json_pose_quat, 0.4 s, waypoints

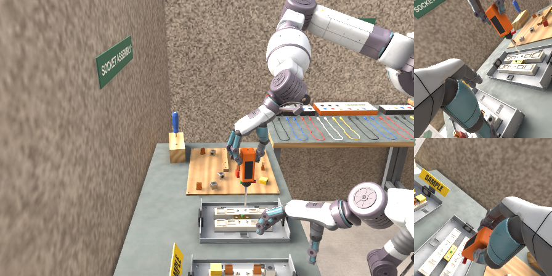R 660 93 1087, 3 -1 -100, 98 21 3, 36, tips 22 29 153, 34 86 154, 9 86 154. L 557 345 971, 31 -4 -95, -84 45 -30, 119, tips 21 14 152, 30 -130 154, 6 -130 154. Base. Camera 698 1068 1592, 9 -91 -41, -100 -9 -1
{"right": {"position": [0.660, 0.093, 1.087], "rotation": [0.016, 0.627, 0.779, 0.004], "gripper": 0.036, "thumb": [0.022, 0.029, 0.153], "index": [0.034, 0.086, 0.154], "middle": [0.009, 0.086, 0.154]}, "left": {"position": [0.557, 0.345, 0.971], "rotation": [0.126, -0.515, 0.842, -0.099], "gripper": 0.119, "thumb": [0.021, 0.014, 0.152], "index": [0.030, -0.130, 0.154], "middle": [0.006, -0.130, 0.154]}, "base": [0.000, 0.000, 0.000]}

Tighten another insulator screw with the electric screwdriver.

{"right": {"position": [0.659, 0.094, 1.082], "gripper": 0.021, "thumb": [0.022, 0.053, 0.147], "index": [0.033, 0.075, 0.151], "middle": [0.008, 0.075, 0.150]}}
